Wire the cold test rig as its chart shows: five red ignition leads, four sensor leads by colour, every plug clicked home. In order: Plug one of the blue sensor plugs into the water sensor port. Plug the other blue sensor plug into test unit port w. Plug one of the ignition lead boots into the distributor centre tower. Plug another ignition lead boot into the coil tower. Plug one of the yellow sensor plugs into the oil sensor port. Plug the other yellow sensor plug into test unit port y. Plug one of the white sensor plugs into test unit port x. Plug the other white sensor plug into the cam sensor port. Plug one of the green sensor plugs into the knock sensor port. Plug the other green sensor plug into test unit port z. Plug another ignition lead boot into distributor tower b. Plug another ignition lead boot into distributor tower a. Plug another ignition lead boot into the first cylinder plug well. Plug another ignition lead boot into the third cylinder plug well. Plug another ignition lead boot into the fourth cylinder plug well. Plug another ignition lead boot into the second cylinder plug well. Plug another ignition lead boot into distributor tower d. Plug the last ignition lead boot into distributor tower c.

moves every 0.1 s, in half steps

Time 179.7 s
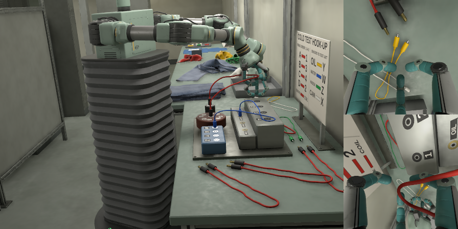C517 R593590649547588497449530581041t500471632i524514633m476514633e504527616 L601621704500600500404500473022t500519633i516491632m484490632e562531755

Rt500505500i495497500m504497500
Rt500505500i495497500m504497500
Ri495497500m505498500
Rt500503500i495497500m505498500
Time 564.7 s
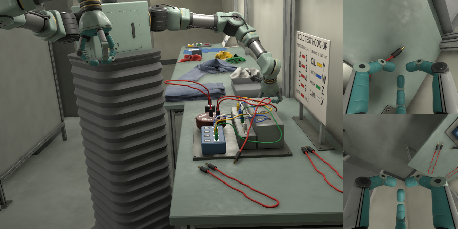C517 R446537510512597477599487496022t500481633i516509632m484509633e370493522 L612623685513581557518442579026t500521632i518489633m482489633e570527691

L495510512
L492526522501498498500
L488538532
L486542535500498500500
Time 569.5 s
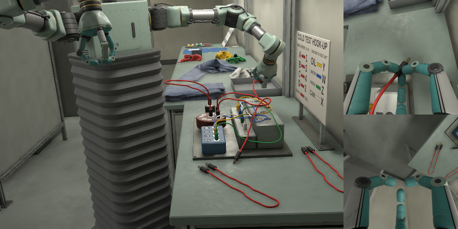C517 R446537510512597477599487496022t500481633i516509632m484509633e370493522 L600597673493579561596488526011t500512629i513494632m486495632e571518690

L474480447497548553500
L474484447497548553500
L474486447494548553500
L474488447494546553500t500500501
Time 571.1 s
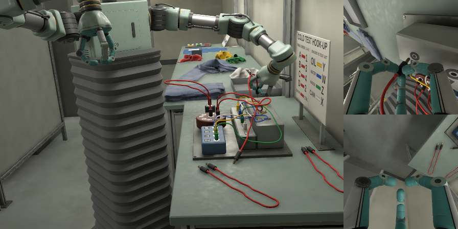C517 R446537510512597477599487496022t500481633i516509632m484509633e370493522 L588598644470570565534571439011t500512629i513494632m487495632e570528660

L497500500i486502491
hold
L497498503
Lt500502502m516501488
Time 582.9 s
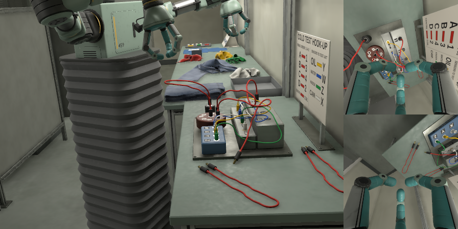C517 R497537521520597484592487536022t500481633i516509632m484509633e418493503 L567537648524597491596478519022t500519633i517491633m484490633e548496718

B504491588
B504490588
B504490588
B504490586
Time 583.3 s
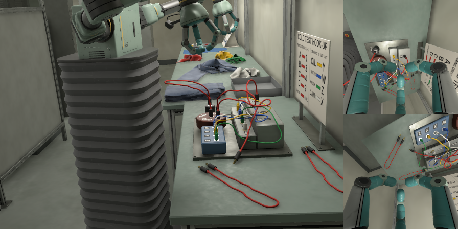C517 R525537537523597489581487557022t500481633i516509632m484509633e452493500 L562537678526597497588478542022t500519633i517491633m484490633e526496741

B503491584
B503491580
B503491576
B503492570
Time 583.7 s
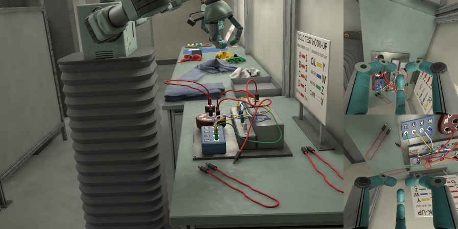C517 R542537555525597494568487572022t500481633i516509632m484509633e483493505 L552537699526597502578478558022t500519633i517491633m484490633e501496757

B503493564
B503494556
B502494547
B501496538
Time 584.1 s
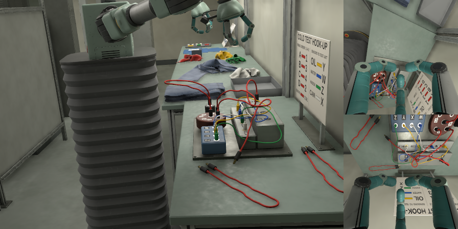C517 R556537573525597498554487583022t500481633i516509632m484509633e505493513 L540537717525597507567478571022t500519633i517491633m484490633e481496764

B501497529
B501498519
B500498509
hold
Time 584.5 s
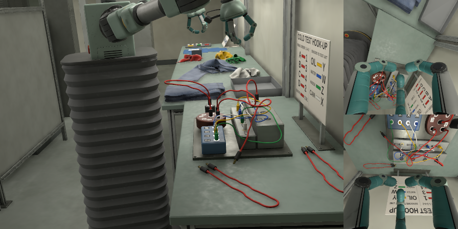C517 R559537578526597499550487585022t500481633i516509632m484509633e512493517 L536537722525597508563478574022t500519633i517491633m484490633e473496766

hold
hold
hold
hold
R497476497497502503500t500498500i502501500m498501500
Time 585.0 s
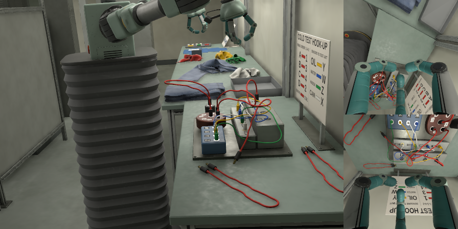C517 R559537578526597499550487585022t500481633i516509632m484509633e512493517 L536537721525597508563478574022t500519633i517491633m484490633e473496766

R496458489496504507500
R497448463492508519500
R496464436487512531500
R495510420483514538500
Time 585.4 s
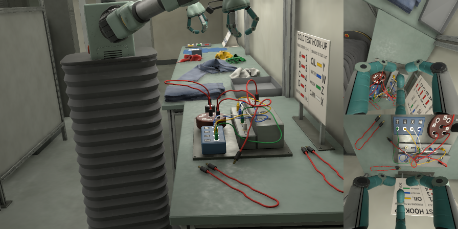C517 R558531574517598495554495584026t500479633i518510632m482510633e511488518 L536537721525597508563478574022t500519633i517491633m484490633e473496766

R495560417483514538500
R494604427486512532500
R495630438486510525500
R496642452489508519500
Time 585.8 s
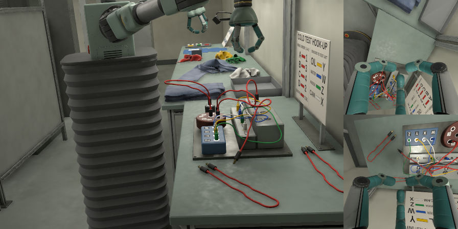C517 R558547560496599485560514579026t500479633i518510632m482510633e512492517 L536537721525597508563478574022t500519633i517491633m484490633e473496766

R495646462490506515500
R496648471492506512500
R495648475494506510500
R496650481495504509500
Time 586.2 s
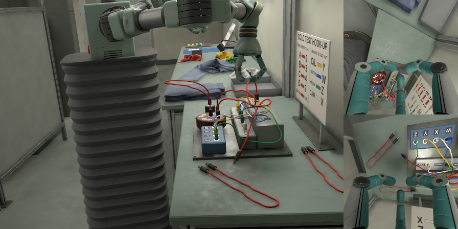C517 R557571555488597481561522576026t500479633i518510632m482510633e514505516 L536537721525597508563478574022t500519633i517491633m484490633e473496766

R496652483495504509500
R498652487495502506500
R498652490496502505500e516596524
R497652495497502503500
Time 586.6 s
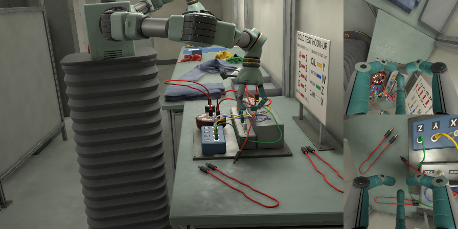C517 R557593553483596479561527575026t500479633i518510632m482510633e516518519 L536537721525597508563478574022t500519633i517491633m484490633e473496766

R497648495497502503500
R495626496
R496596499
R497556500
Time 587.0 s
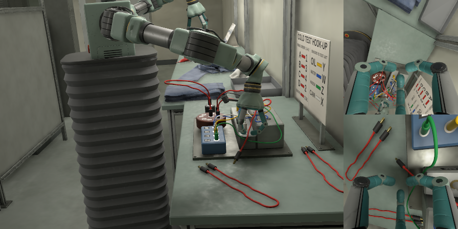C517 R557615552481596478561529574026t500479633i518510632m482510633e518531523 L536537721524597508563478574022t500519633i517491633m484490633e473495766

hold
hold
hold
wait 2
R487512497
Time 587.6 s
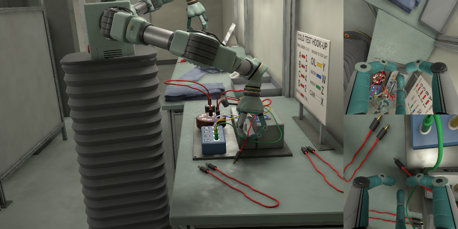C517 R557618552482596478561529574026t500479633i518510632m482510633e518534523 L536537721525597508563478574022t500519633i517491633m484490633e473495766

R477526493499502502500
R467540490
R465542489497504503500
R462544489
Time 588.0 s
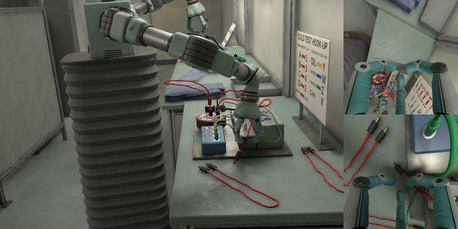C517 R553623551481595477562530573026t500479633i518510632m482510633e516536522 L536537721525597508563478574022t500519633i517491633m484490633e473495766

R465542489497504503500
R472540492
R482532493
R491524498
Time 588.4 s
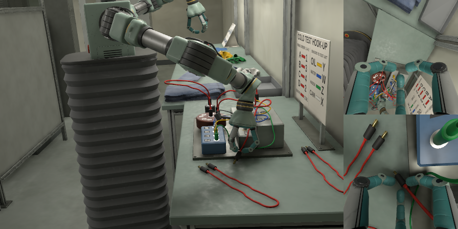C517 R548630549479595477562532571026t500479633i518510632m482510633e515540522 L536537721525597508563478574022t500519633i517491633m484490633e473495766

R496514499t500505500i496498500m504498500
R497508500t500506500m505498500
R498504499i496498500m505498500
R498504499t500504500i496498500m505497500
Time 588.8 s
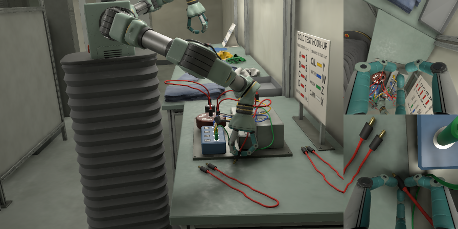C517 R548633549479595477562532571017t500484633i515509633m485509633e514541523 L536537721525597508563478574022t500519633i517491633m484490633e473495766

Rt500504500i499500500m500500499
R497504500t500500499i498499499m502499499
R497504500t500504497i493496495m508496495
Rt500507496i488493492m513492492
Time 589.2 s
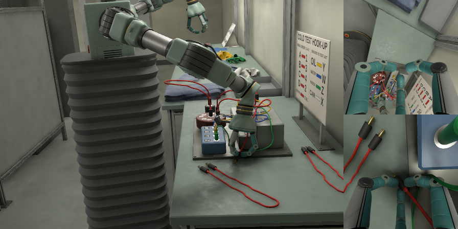C517 R548633549479595477562532571015t500486632i514508633m486508633e514542523 L536537721525597508563478574022t500519633i517491633m484490633e473495766

Rt500508495i486492491m514492490
R497492500
R497482500i488493491
R498470499t500508495
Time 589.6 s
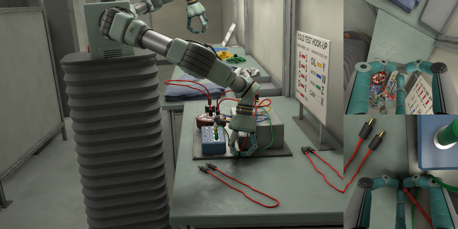C517 R548633549479595476562532571013t500487631i513507632m487507632e514541523 L536537721525597508563478574022t500519633i517491633m484490633e473495766

R500460500
R498452499
R497450500
R497452500
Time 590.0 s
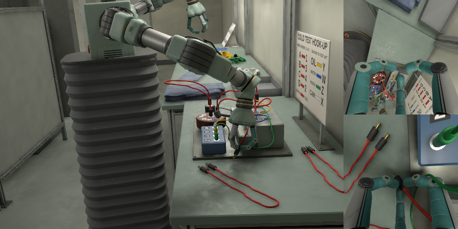C517 R548627549479595477563531571012t500488631i513506632m487506632e514537521 L536537721524597508563478574022t500519633i517491633m484490633e473495766

R497460500
R497472500
hold
hold
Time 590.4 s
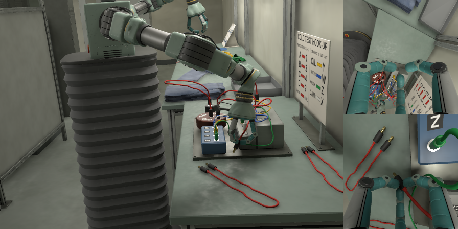C517 R548622549479595477562531571012t500488631i513506632m487506632e514535519 L536537721525597508563478574022t500519633i517491633m484490633e473495766

hold
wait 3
R500496503
hold
hold
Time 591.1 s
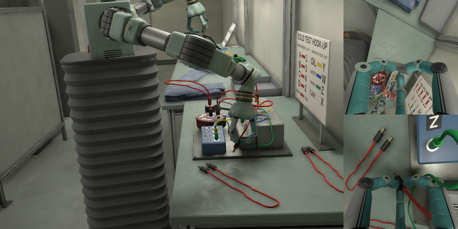C517 R548621550479595477562532571012t500488631i513506632m487506632e514535520 L536537721525597508563478574022t500519633i517491633m484490633e473495766

hold
hold
hold
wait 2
R504494480
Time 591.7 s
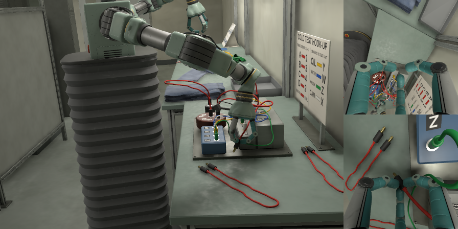C517 R548621550479595477562532571012t500488631i513506632m487506632e514535520 L536537721525597508563478574022t500519633i517491633m484490633e473495766

R514486459
R533474433503500497500
R548458422506498492500
R561440428514498486500
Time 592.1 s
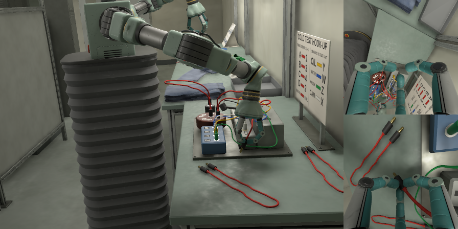C517 R553618541480595478563530572012t500488631i513506632m487506632e512533517 L536537721525597508563478574022t500519633i517491633m484490633e473495766

R569424446521498481500
R573410473525498477500
R574404497526496475500
R568400519526496475500
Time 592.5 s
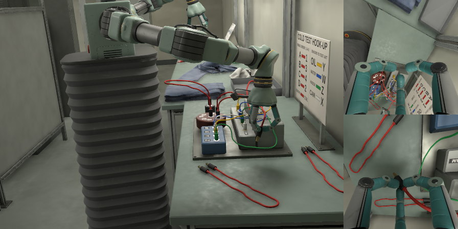C517 R566604536493599492564511576012t500488631i513506632m487506632e509528512 L536537721525597508563478574022t500519633i517491633m484490633e473495766

R561400536526496475500
R553404552528498476500
R544412563527498478500
R527438552520498483500
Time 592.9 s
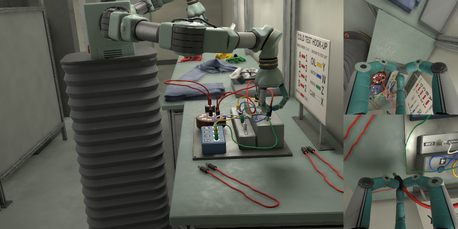C517 R576590544505600506563492577012t500488631i513506632m487506632e508523511 L536537721525597508563478574022t500519633i517491633m484490633e473495766

R513464532
hold
hold
hold
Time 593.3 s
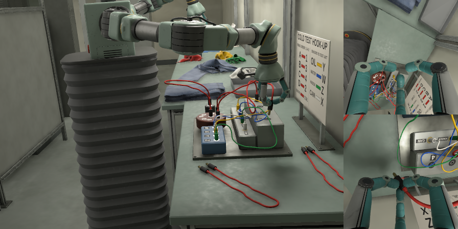C517 R577587547508599509562487577012t500488631i513506632m487506632e508522511 L536537721525597508563478574022t500519633i517491633m484490633e473495766

hold
hold
hold
R507480532510498495500
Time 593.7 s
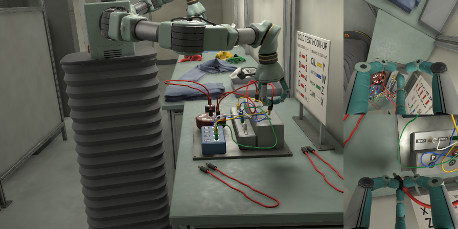C517 R577587547508599510562487577012t500488631i513506632m487506632e508522511 L536537721525597508563478574022t500519633i517491633m484490633e473495766

R515464565519498487500
R521458599525496479500
R521466612528498476500
R517480619528496476500e514514514
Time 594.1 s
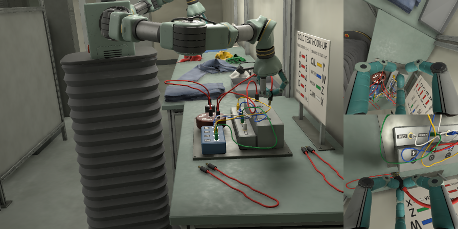C517 R581582562518596523559471575012t500488631i513506632m487506632e509522511 L536537721525597508563478574022t500519633i517491633m484490633e473495766

R514492622529498478500e519518518
R512502623529496478500
R510508621529496478500
R507518619527496481500
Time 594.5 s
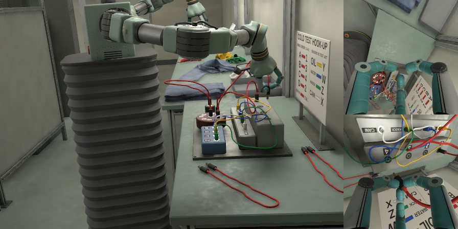C517 R583582582528588538553453571012t500488631i513506632m487506632e511526514 L536537721525597508563478574022t500519633i517491633m484490633e473496766

R506530613521498484500
R502550596
R501562577
R499566551
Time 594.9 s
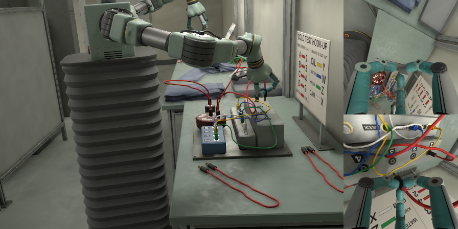C517 R584590597532584544550445567012t500488631i513506632m487506632e515533520 L536537721525597508563478574022t500519633i517491633m484490633e473496766

R497558531
R497538516
hold
hold
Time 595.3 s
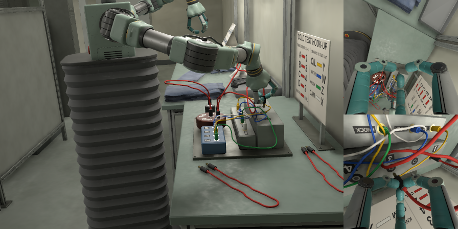C517 R584597600533584544550445567012t500488631i513506632m487506632e516538523 L536537721525597508563478574022t500519633i517491633m484490633e473496766

hold
hold
hold
R492510501499500502500
R486520501
